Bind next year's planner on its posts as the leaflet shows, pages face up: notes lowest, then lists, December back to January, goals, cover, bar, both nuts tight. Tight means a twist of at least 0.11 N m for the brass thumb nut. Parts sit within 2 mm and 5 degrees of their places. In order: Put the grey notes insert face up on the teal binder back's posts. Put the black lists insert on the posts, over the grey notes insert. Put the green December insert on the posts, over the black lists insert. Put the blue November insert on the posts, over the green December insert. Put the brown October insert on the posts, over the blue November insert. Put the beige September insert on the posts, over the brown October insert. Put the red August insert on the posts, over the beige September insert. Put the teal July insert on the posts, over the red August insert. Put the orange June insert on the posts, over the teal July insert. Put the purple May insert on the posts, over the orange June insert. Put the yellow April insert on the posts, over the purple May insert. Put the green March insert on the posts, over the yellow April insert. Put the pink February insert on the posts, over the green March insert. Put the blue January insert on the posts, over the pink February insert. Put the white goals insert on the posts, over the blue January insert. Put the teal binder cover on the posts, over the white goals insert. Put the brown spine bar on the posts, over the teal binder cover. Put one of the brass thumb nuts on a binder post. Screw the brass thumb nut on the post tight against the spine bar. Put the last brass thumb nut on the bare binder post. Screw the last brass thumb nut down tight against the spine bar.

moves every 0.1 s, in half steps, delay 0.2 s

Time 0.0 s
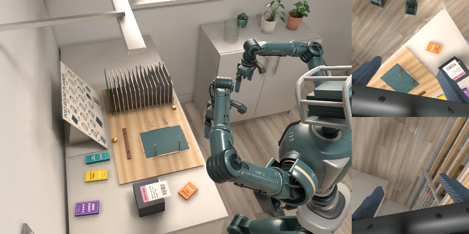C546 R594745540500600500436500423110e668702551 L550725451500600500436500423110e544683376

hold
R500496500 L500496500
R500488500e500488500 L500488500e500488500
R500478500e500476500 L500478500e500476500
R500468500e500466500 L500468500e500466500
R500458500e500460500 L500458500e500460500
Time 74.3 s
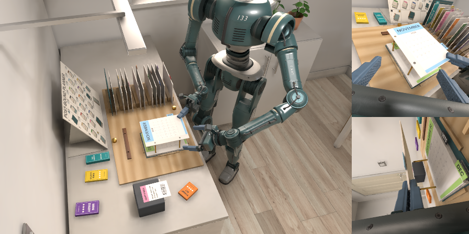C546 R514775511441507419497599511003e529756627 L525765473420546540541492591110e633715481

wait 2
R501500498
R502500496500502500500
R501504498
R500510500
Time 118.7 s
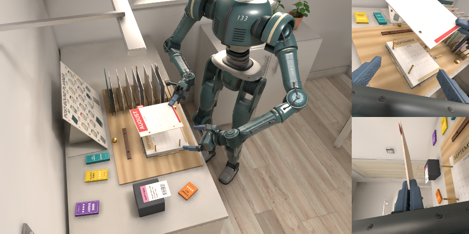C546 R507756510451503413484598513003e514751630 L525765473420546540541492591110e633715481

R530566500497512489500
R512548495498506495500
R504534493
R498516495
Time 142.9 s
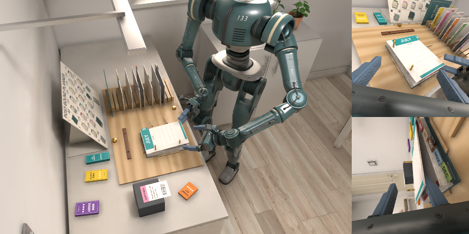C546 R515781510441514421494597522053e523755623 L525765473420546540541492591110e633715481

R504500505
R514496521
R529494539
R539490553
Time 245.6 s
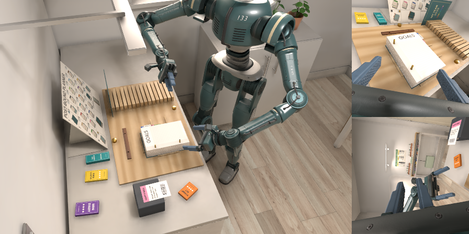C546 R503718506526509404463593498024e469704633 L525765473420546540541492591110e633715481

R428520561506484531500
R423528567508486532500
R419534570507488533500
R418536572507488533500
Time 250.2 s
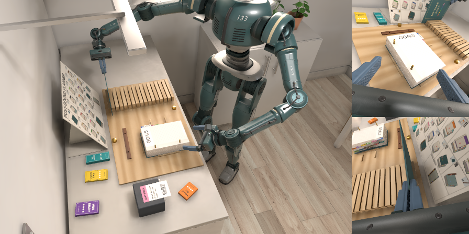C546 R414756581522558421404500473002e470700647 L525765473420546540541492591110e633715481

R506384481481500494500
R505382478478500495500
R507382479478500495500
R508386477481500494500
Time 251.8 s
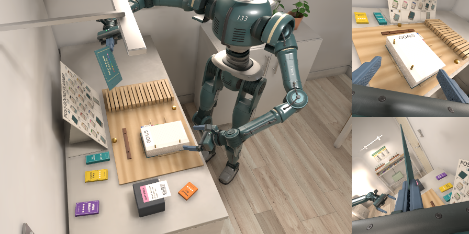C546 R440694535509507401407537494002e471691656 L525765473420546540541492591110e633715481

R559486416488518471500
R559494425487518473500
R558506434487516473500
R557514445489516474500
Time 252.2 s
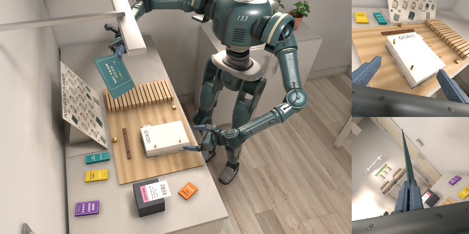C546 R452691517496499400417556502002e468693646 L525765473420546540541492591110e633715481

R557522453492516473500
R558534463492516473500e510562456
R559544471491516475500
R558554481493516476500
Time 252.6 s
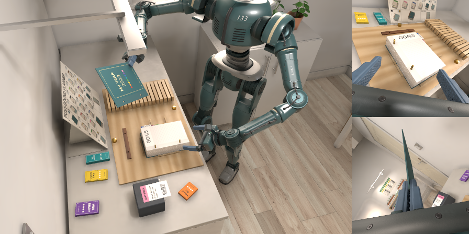C546 R465696507483494402430571508002e468702636 L525765473420546540541492591110e633715481

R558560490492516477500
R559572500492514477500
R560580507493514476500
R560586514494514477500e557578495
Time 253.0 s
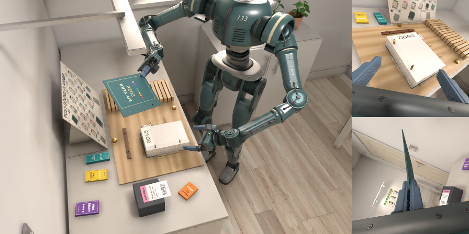C546 R477709504471493405445583511002e476719630 L525765473420546540541492591110e633715481

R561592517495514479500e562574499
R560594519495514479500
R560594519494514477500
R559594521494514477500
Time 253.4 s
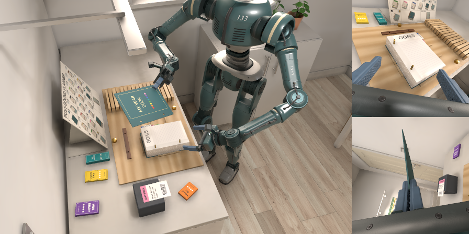C546 R489728508460496409461591513002e489736630 L525765473420546540541492591110e633715481

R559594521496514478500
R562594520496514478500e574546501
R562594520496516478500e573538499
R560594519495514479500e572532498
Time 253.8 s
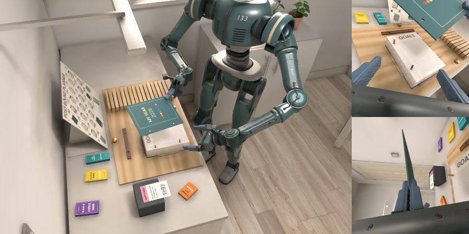C546 R502748512450501414479597513002e505748631 L525765473420546540541492591110e633715481

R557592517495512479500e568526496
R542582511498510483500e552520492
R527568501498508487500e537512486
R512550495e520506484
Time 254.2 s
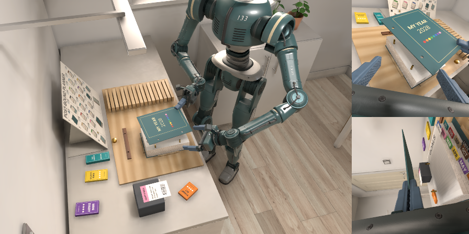C546 R513767516442506419494599512002e519753631 L525765473420546540541492591110e633715481

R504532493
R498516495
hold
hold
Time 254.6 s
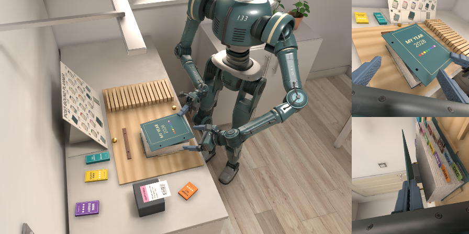C546 R515774514441507420497599511002e522754628 L525765473420546540541492591110e633715481

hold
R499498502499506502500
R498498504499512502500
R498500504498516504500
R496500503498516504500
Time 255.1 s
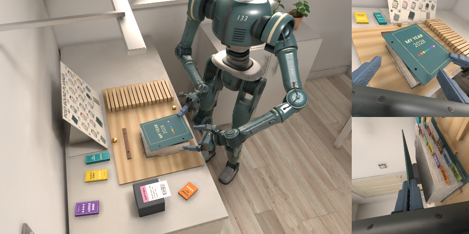C546 R514774515437507422497599511002e524755627 L525765473420546540541492591110e633715481

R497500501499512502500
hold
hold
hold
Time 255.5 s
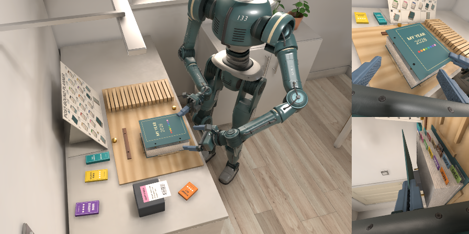C546 R514774515431506428497599511002e527756625 L525765473420546540541492591110e633715481

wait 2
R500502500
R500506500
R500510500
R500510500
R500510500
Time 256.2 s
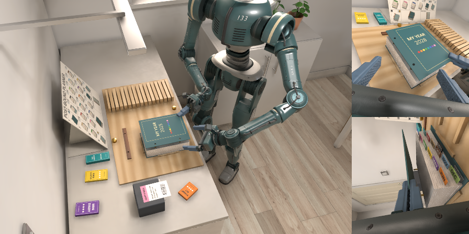C546 R514775515431506428497599511002e527756624 L525765473420546540541492591110e633715481

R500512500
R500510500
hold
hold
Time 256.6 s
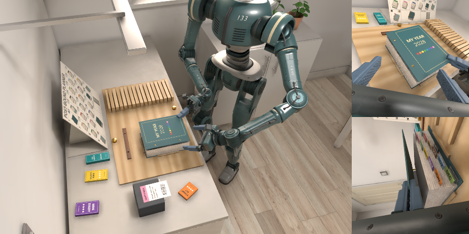C546 R514778515431506428497599511002e528756624 L525765473420546540541492591110e633715481

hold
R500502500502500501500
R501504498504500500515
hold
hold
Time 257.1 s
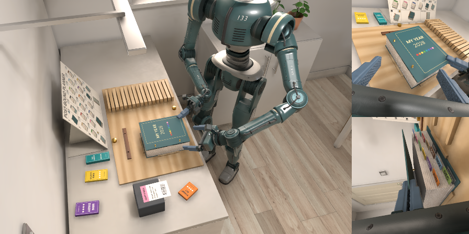C546 R514779515431507428497599512002e528756624 L525765473420546540541492591110e633715481

hold
hold
hold
hold
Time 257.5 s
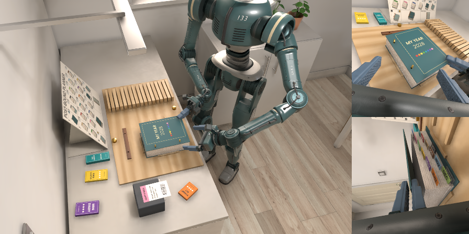C546 R514779515431507428497599513017e528756624 L525765473420546540541492591110e633715481

hold
Re489498494
Re471494487
Re460490481
Re458488477
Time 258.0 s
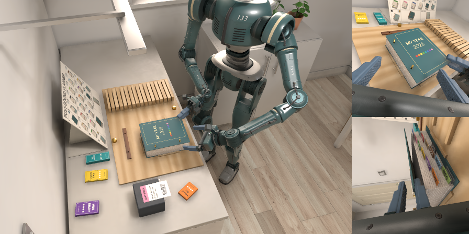C546 R514779515431507428497599513017e525755622 L525765473420546540541492591110e633715481

R501498503e464488478
R514498517e481494494
R529496530
R544494544
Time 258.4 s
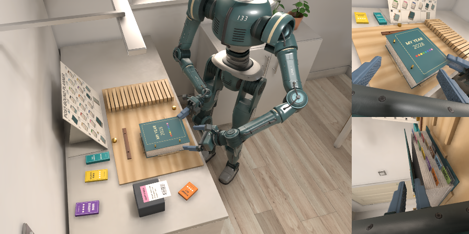C546 R514778515431507428497599513017e518753619 L525765473420546540541492591110e633715481

R549492552
R535486537500502500500
R516476517
R508456511
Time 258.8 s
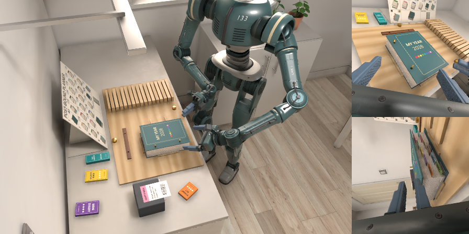C546 R523777525431507428497599513017e521754626 L525765473420546540541492591110e633715481

R508436518e479494509
R511422522e468490501
R512418520e471490495
R510428519e478492495
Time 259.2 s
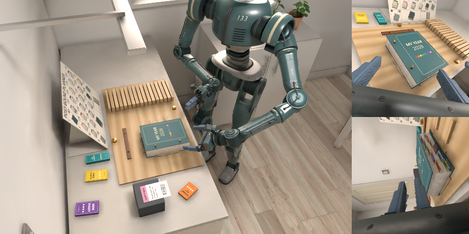C546 R526764529431508428497599513017e517753627 L525765473420546540541492591110e633715481

R509440516e487496495
R507458513e490496493
R503472506e490496490
hold
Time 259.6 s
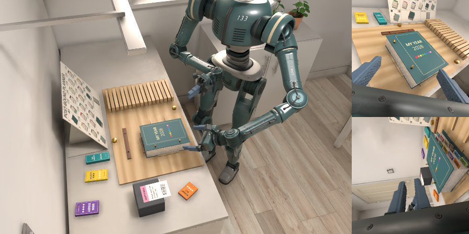C546 R528752532431508428497599513017e514752626 L525765473420546540541492591110e633715481

R500496500
hold
hold
hold
Re491494488
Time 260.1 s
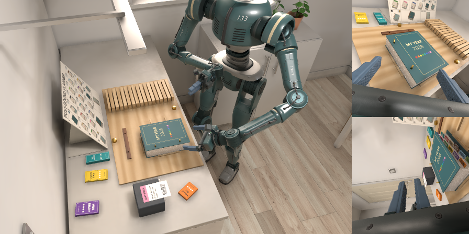C546 R528750533431507428497599513017e513751626 L525765473420546540541492591110e633715481

Re483492482
hold
hold
hold
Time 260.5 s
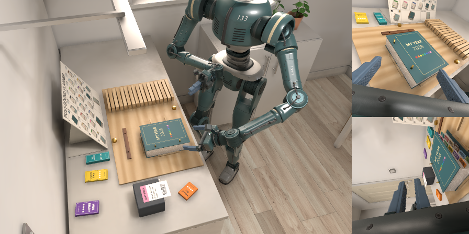C546 R528750532431507428497599513017e511750623 L525765473420546540541492591110e633715481

B501501502
B506505510
B513511523
B520519538
B527526551
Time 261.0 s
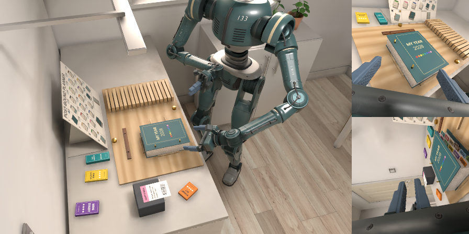C546 R529750530432507427497599513017e510750618 L527765470420546538539492592110e637715479

B532531561
B536535568
B537537572
B538538574
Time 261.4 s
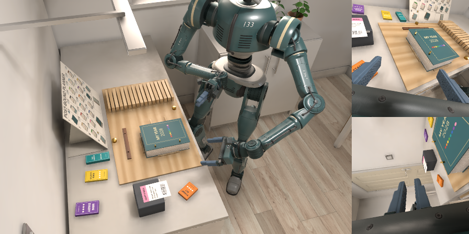C546 R541750504444507417495599512017e509750586 L548765445415546525524492597110e657715470

B538537572
B536535568
B532531561
B527526552
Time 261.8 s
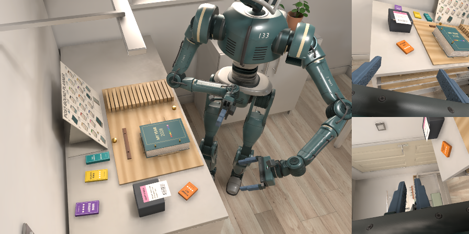C546 R564750473463507407492599511017e515750546 L584765416411546507503492600110e684715464

B521520541
B514513527
B506506513
hold
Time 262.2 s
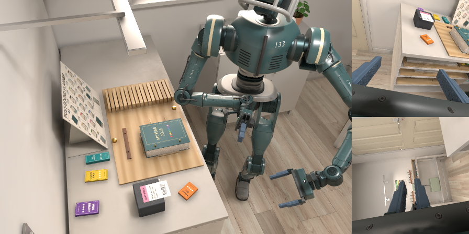C546 R583750455476507403491599510017e522750523 L610766402411546494489492599110e701715464

hold
hold
hold
hold
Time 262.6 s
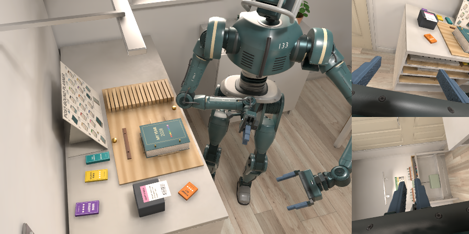C546 R584750454478507403491599510017e523750523 L612765402411546493488492599110e701715464

hold
E499500
E486500
E459501
E424502
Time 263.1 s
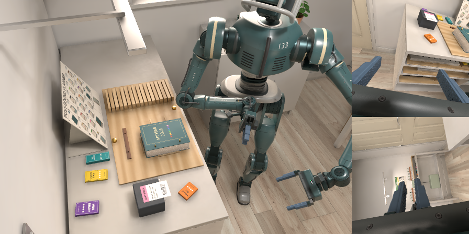C546 R584750454478507403491599510017e523750523 L613765401411546493488492599110e702715464

E396502
E382502
E388502
E412502
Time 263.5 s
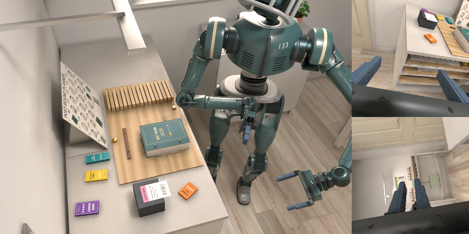C546 R584750454478507403491599510017e523750523 L613765401411546493488492599110e702715464

E447501
hold
hold
hold
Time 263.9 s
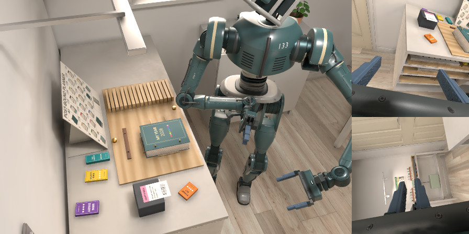C546 R584750454478507403491599510017e523750523 L613765401411546493488492599110e702715464

hold
hold
hold
R486500497501502496519
R467500492505506491500
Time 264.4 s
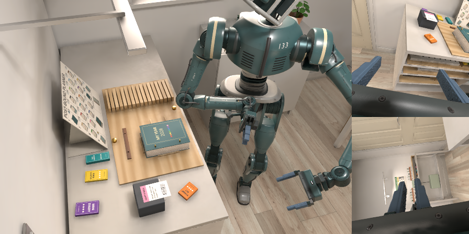C546 R584750454478507403491599510017e523750523 L613765401411546493488492599110e702715464

R440502484510510484500
R416502480515514478500
R400502476518516473500
R394502474518518473500e436468513
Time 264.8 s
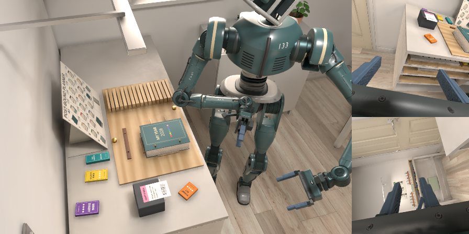C546 R573750451473517405502599517036e516748525 L613765401411546493488492599110e702715464

R394504476518518473500e436464511
R394504476518520473500e438462513
R395506483519520471500e440458519
R396506488518518473500
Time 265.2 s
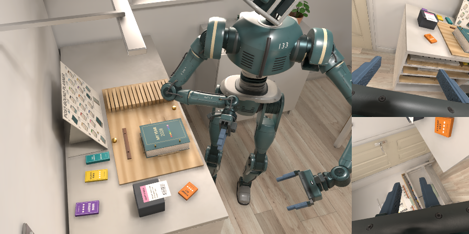C546 R550751446466536413525593528036e502741528 L613765401411546493488492599110e702715464

R398510495520518473500
R401512502520518473500
R402514511522520474500
R402518517522520474500
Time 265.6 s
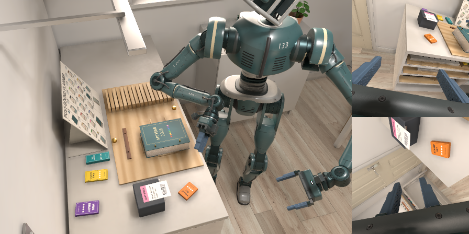C546 R529753444464554424547581536036e490730534 L613765401411546493488492599110e701715464

R404520524522518476500
R405522532523518477500
R407524539523518477500
R409528546525518477500
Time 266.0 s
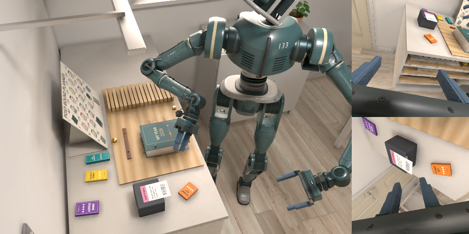C546 R509757449466572439565564540036e480716542 L613765401411546493488492599110e701715464

R411530553525518477500
R412530560525518477500
R413532564525518477500
R414532567527518478500
